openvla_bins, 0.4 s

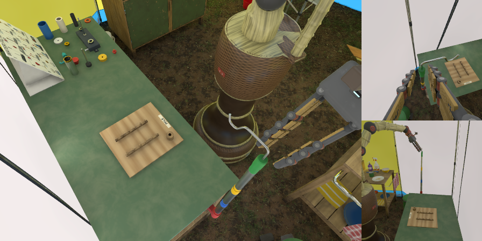R 181 54 429, -60 61 52, -41 -79 46, 33. Base. Camera 1000, 2 -51 -86

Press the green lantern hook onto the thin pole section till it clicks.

159 97 128 128 128 128 65 128 128 128
